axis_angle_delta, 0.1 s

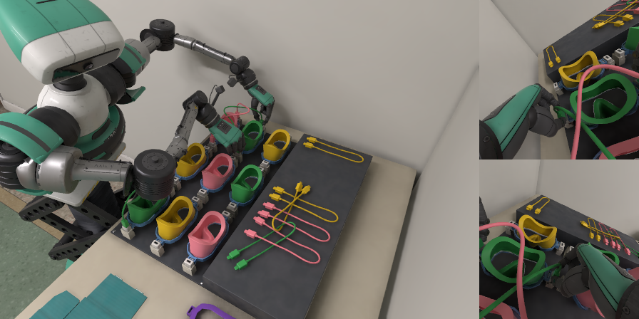R 449 217 4, 13 23 -96, 94 -35 4, 2, tips 17 35 123, 17 59 125, 7 45 63, -10 43 56, -22 41 51. L 499 391 7, 0 -13 -99, -98 19 -3, 2, tips 14 -36 123, 16 -59 125, 7 -45 62, -10 -43 56, -22 -42 51. Base. Camera 669 -616 740, -18 72 -67, 97 25 0

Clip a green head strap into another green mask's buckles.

right position: 0.1 -0.1 -1.8; rotation: -0.69 0.72 -0.08 1.1; gripper: 0.0; thumb: 0.4 3.4 -1.7; index: 0.6 -3.3 -1.8; middle: 0.0 0.0 0.0; ring: 0.0 0.0 0.0; little: 0.1 0.0 0.0
left position: 0.0 0.1 -0.7; rotation: -0.06 0.99 -0.10 0.9; gripper: 0.0; thumb: 0.6 -3.5 -1.8; index: 0.7 3.4 -1.9; middle: 0.0 0.0 0.0; ring: 0.0 0.0 0.0; little: 0.1 0.0 0.1
base: 0.0 0.0 0.0
